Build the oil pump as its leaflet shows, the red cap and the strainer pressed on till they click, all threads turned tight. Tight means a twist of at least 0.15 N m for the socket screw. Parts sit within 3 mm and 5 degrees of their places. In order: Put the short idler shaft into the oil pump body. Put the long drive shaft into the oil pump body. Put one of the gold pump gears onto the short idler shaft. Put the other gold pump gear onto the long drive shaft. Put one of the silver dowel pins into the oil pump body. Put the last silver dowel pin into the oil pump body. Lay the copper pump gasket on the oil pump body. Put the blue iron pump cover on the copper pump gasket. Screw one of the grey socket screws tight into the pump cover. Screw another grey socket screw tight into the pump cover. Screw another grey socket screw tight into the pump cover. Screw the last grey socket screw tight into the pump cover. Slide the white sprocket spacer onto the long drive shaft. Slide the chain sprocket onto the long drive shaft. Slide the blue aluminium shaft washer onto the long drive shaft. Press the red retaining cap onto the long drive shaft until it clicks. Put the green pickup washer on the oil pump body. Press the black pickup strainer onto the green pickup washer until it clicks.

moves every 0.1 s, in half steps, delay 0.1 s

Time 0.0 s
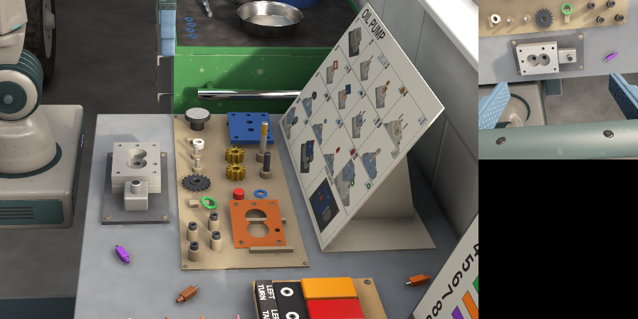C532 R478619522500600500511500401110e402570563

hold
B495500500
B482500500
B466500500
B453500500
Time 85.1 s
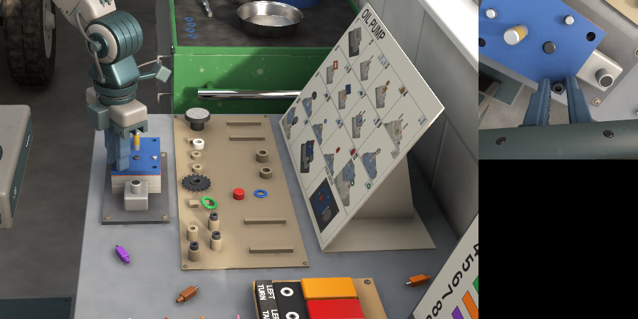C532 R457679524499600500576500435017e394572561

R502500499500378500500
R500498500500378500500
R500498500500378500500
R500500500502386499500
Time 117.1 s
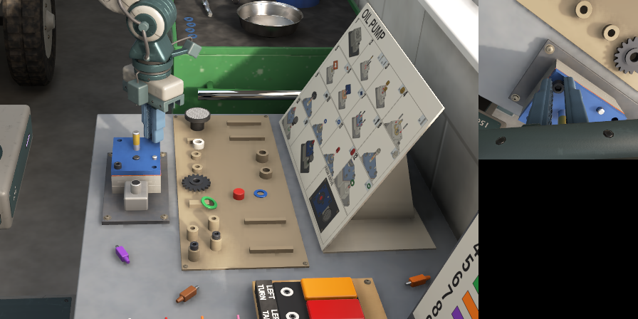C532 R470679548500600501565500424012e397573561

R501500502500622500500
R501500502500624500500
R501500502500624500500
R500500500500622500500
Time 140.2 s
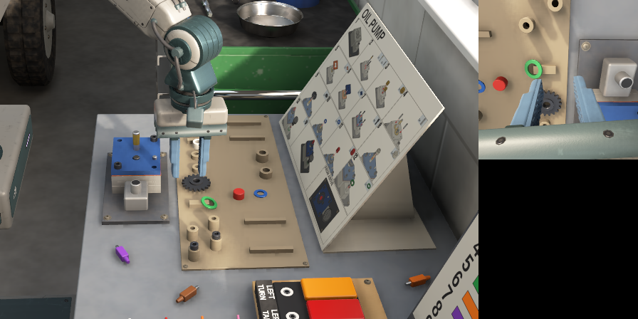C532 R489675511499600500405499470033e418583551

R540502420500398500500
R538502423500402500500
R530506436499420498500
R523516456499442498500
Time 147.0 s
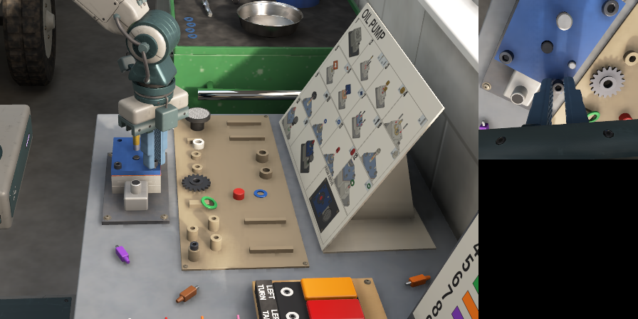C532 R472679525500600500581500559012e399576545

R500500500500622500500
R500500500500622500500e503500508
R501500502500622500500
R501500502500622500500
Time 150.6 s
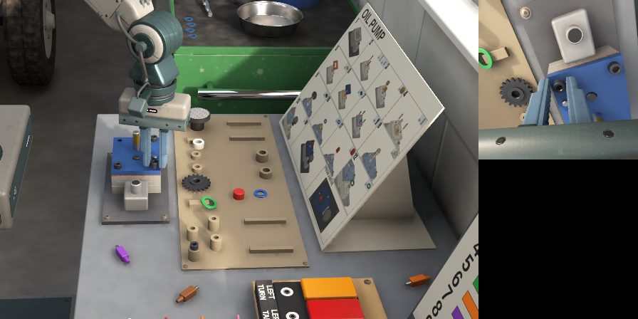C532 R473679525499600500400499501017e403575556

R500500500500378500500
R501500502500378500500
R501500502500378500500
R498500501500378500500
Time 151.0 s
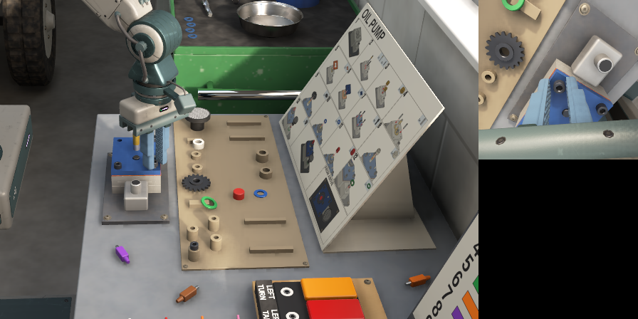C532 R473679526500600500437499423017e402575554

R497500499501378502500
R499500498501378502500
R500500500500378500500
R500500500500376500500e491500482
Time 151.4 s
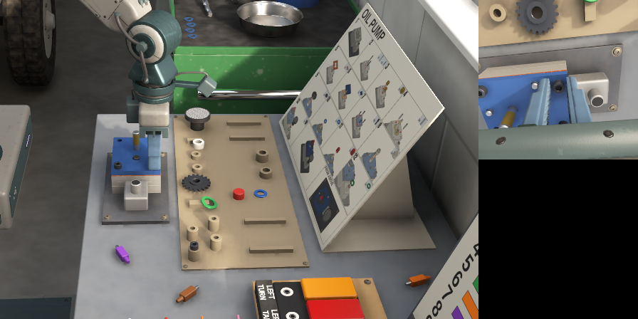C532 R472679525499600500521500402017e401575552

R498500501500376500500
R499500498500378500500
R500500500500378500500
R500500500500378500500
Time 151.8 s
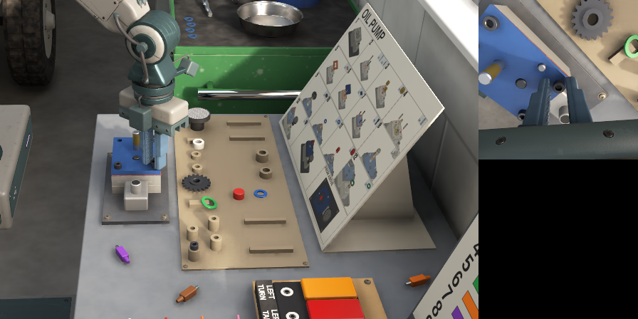C532 R472679526500600500590500456017e400575548

R499500498500378500500
R499500498500378500500
R502500499500378500500
R502500499500386500500
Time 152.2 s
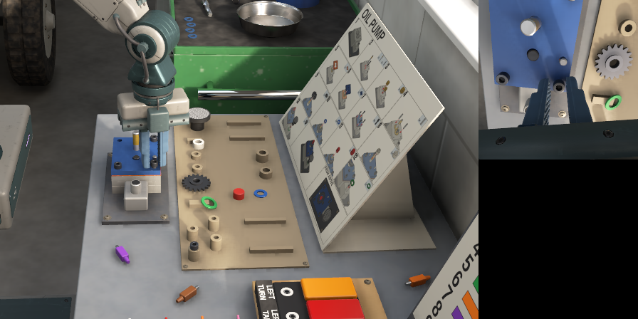C532 R472679525500600500591500542017e399576546

R500500500500428500500
R500500500500472500483
hold
hold
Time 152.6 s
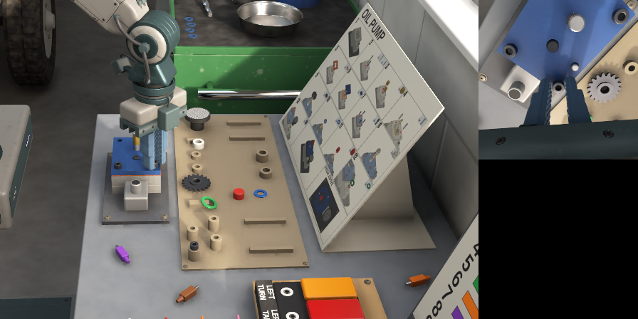C532 R472679525500600500564500577012e398576544

hold
R500500500500510500500
R500500500500550500500
R500500500500594500500
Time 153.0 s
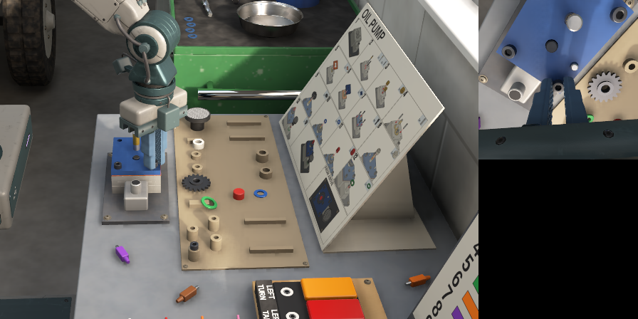C532 R472679525500600500569500572012e399576544

R500500500500618500500
R500500500500622500500
R500500500500622500500
R500500500500622500500
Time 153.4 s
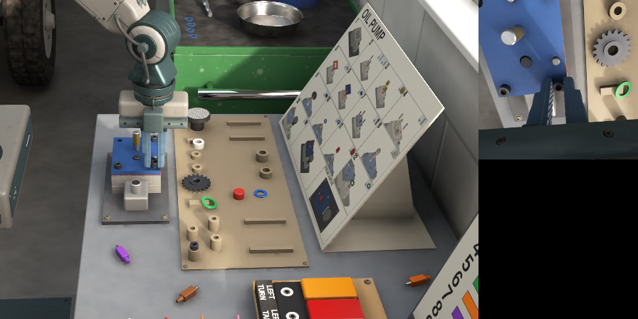C532 R472679525500600500600500496012e400576547

R501500502500622500500
R501500502500622500500
R501500502500622500500
R501500502500622500500
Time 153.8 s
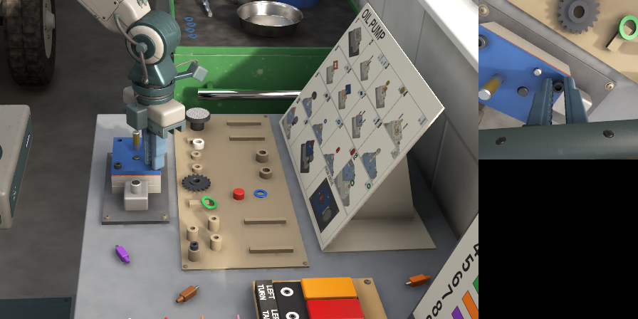C532 R472679525500600500560500420012e401575550

R501500502500624500500
R501500502498622501500
R501500502498622501500
R503500501500622500500e503500503
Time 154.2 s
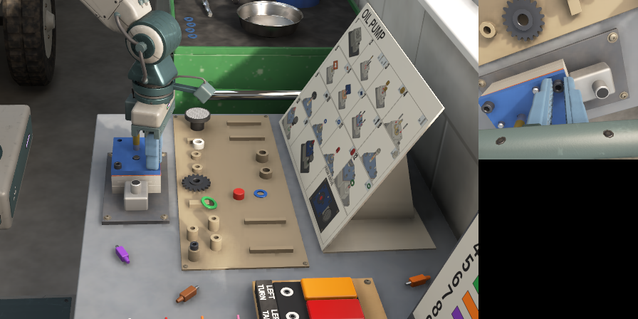C532 R472679525499600499475499403012e402575552

R503500501499622498500
R503500501499622498500
R502500499500622500500
R502500499500622500500
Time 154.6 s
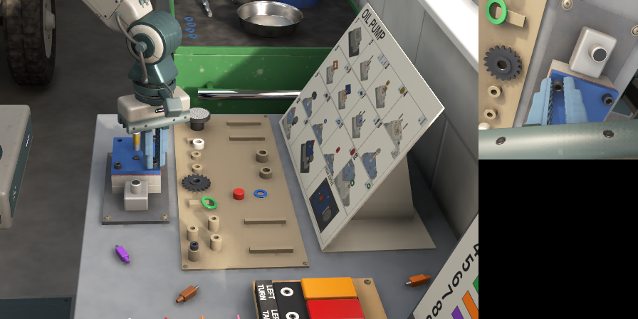C532 R472679525499600499409499459012e402575554

R502500499499622498500
R502500499499622498500
R502500499499624498500
R502500499500624500500
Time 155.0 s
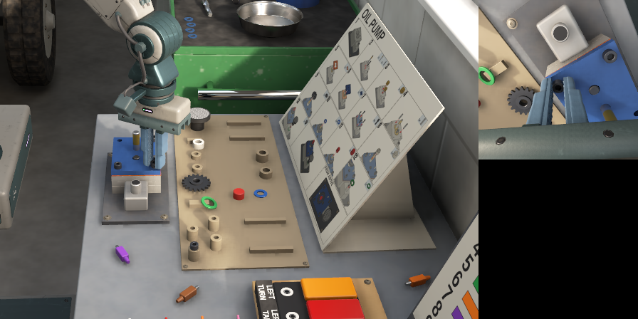C532 R472679525499600500411499546012e404575556

R502500499500622500500
R502500499499614498500
R502500499497572499500
R502500499500528500500
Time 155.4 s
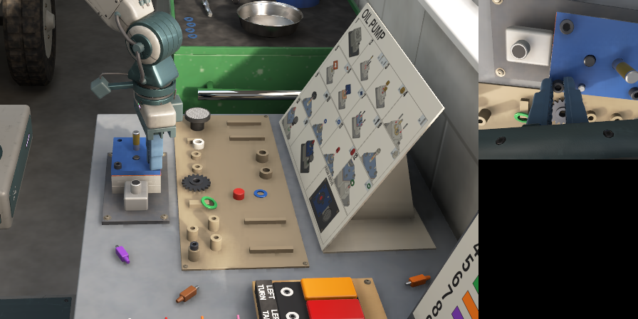C532 R472679525499600501475499597012e405576559

R502500499500504500500
hold
R502500499500498500510
R502500499500498500505
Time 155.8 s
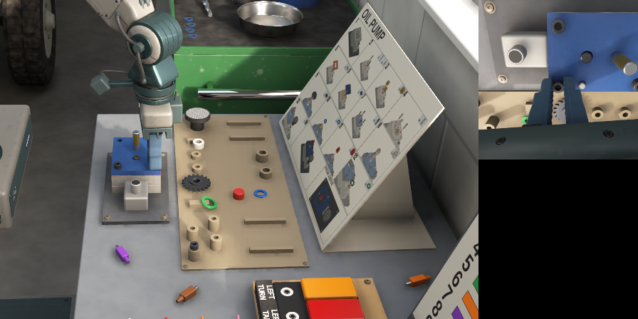C532 R472679525499600500480499598016e405576559

R499500498500490500500
R497500499500450500500
R500500500500406500500
R501500502500382500500
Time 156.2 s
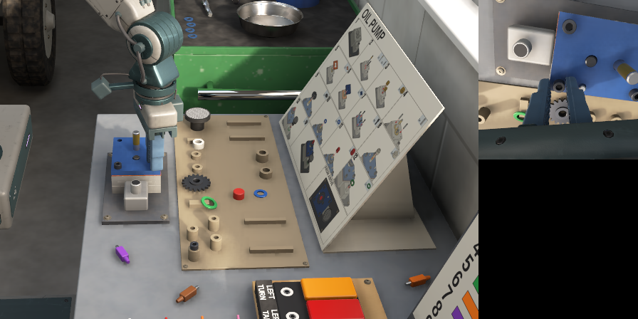C532 R472679525499600500457499590017e405576559

R500500500500378500500
R498500501500378500500
R501500502500378500500
R501500502500378500500
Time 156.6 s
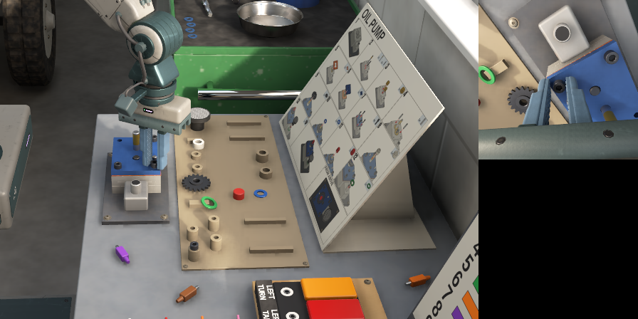C532 R472679525499600500403499523017e404575557

R500500500502378499500
R498498501501378502500e491500482
R498498501500376500500
R500500500500378500500
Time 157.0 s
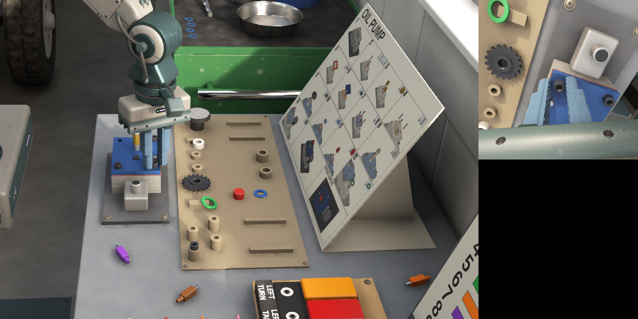C532 R472679526499600500421499439017e403575554

R500500500500378500500
R500500500501378502500
R497500499500378500500
R498500501500378500500
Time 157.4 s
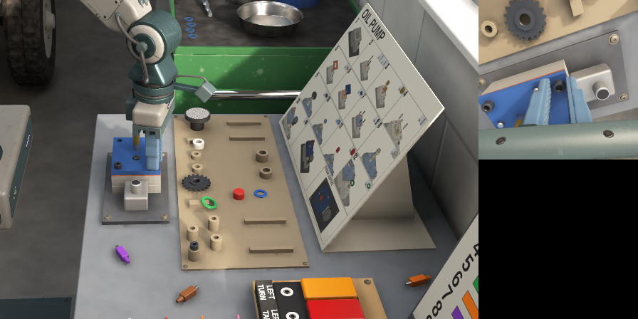C532 R472679526499600500499500400017e401575552

R500500500500378500500
R500500500500378500500
R499500498500378500500
R499500498500376500500
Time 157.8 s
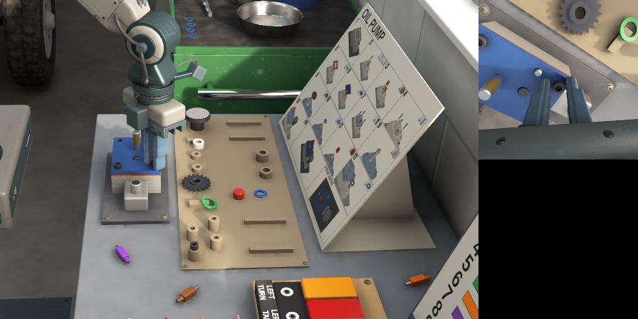C532 R472679526500600500577500436017e400575549

R502500499500376500500
R500500500500378500500
R500500500500378500500
R500500500500378500500e495504479
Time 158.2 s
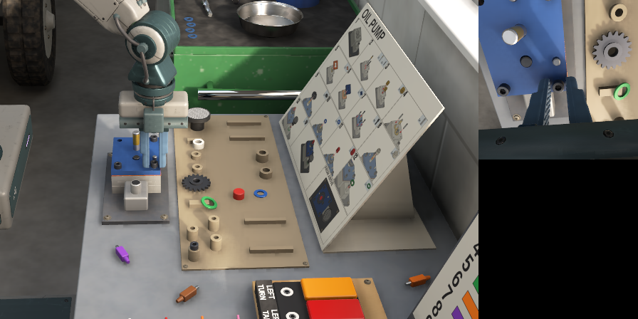C532 R472679525500600500598500521017e399576547

R502500499500386500500
R499500498500428500500
R500500500500472500483
hold
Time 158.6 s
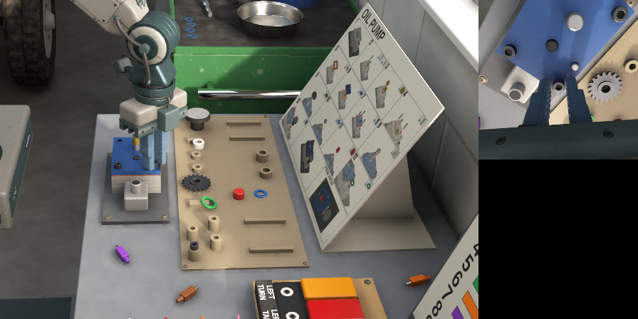C532 R472679525500600500565500576016e398576543

hold
hold
R500500500500510500500
R500500500500550500500
R498500501500594500500
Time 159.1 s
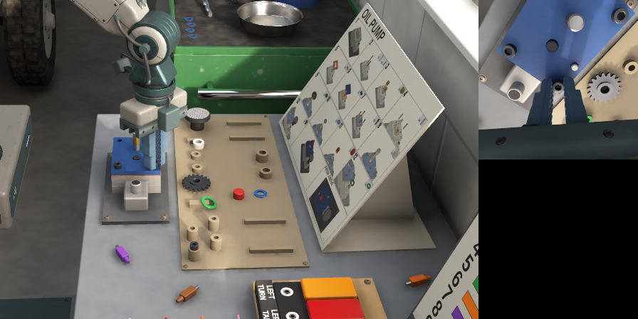C532 R472679525500600500566500575012e398576543

R498500501500618500500
R498500501500622500500
R498500501500622500500
R498500501500622500500
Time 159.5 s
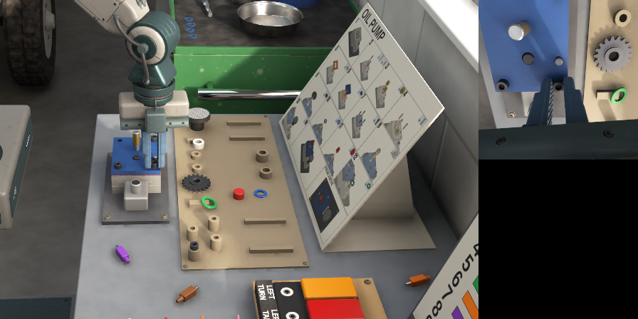C532 R472679525500600500600500508012e399576547

R499500503500622500500
R501500502500622500500
R501500502500622500500
R501500502500622500500
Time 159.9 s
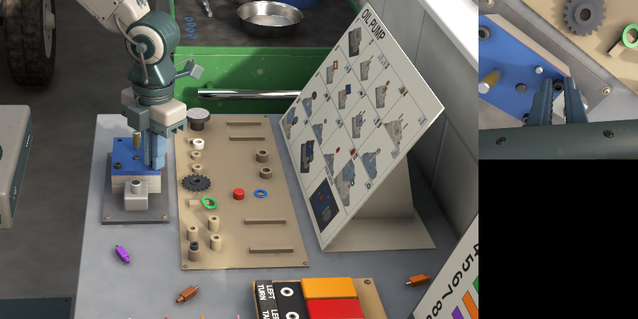C532 R472679525500600500568500427012e400575550

R501500502500622500500
R501500502500624500500
R503500501500622500500
R503500501500622500500
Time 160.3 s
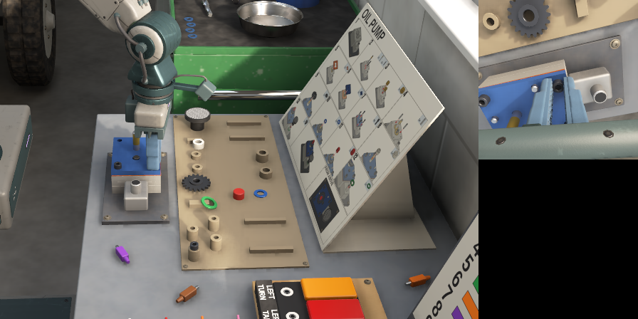C532 R472679525499600500485500401012e402575552

R503500501500622500500
R503500501499622498500
R502500499499622498500
R502500499500622500500
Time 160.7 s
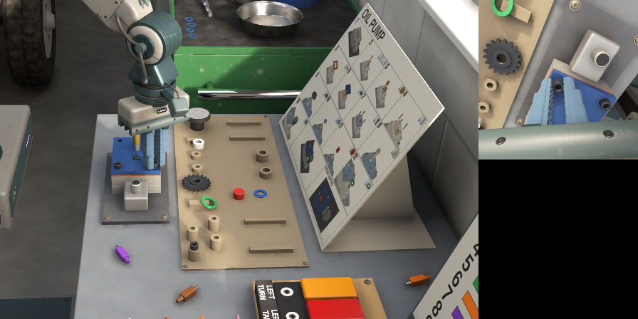C532 R472679525499600500414499450012e403575554

R502500499500622500500
R502500499500622500500
R502500499498622501500e504500505
R502500499498624501500
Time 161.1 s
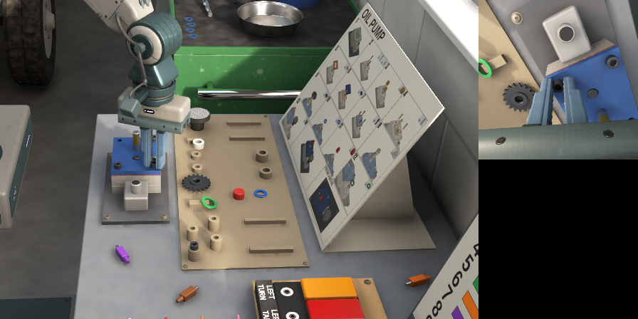C532 R472679525499600500407499536012e404576557

R501500497499624498500
R501500497499614498500
R501500497500572500500
R500500500500528500500
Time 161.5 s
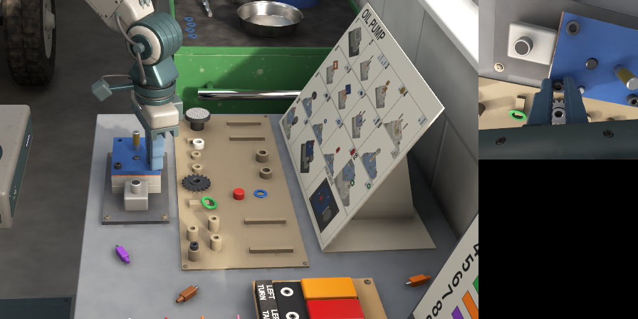C532 R472679525499600500468499595012e405576558

hold
hold
R500500500500498500510
R500500500500498500505
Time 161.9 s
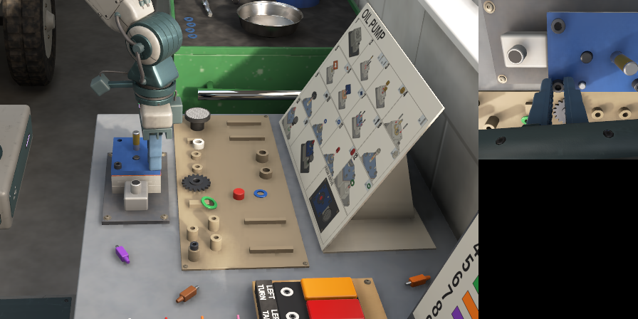C532 R472679525499600501480499598012e405576559

hold
hold
R500500500500492500500
R500500500500450500500
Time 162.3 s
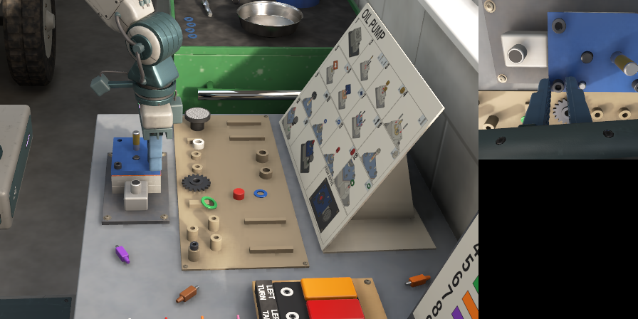C532 R472679525499600501479499598017e405576559

R500500500500406500500
R500500500500384500500
R500500500500378500500
R500500500500378500500
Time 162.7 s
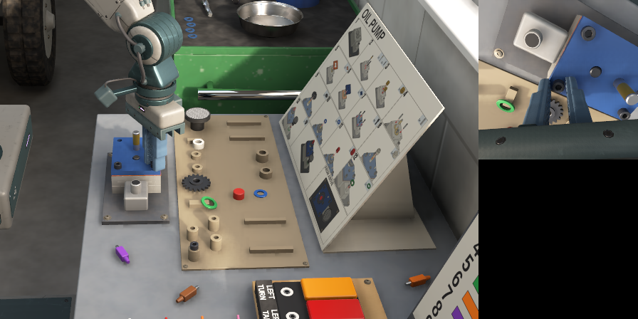C532 R472680525499600500430499571017e404576557

R500500500500378500500
R500500500500378500500
R500500500500378500500
R500500500500378500500
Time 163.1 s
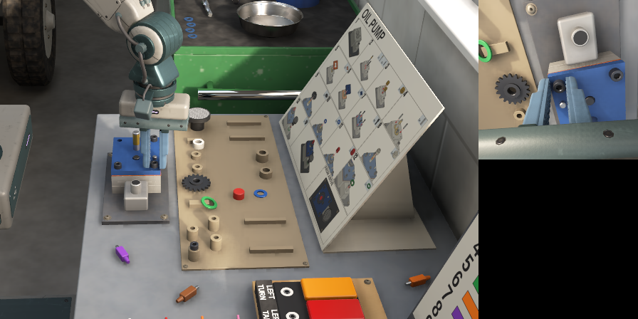C532 R472680525499600500401499490017e403575555

R498498501500378500500
R498498501500378500500
R500500500500376500500
R500500500501376502500e493502481
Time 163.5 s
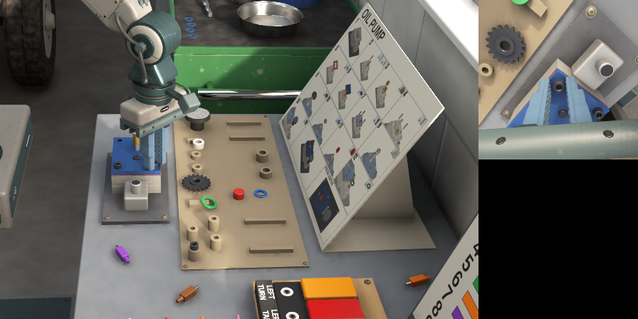C532 R472679526500600500446499416017e402575554

R500500500501378502500
R499500498500378500500
R500500500500378500500
R498500501500378500500
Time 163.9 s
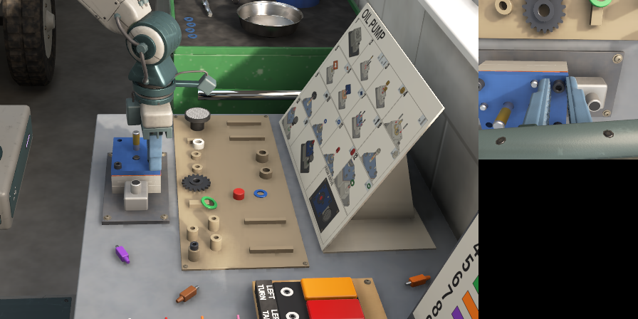C532 R472679526500600500532500405017e401576550

R499500498500378500500
R499500498500378500500
R500500500500378500500
R500500500500378500500
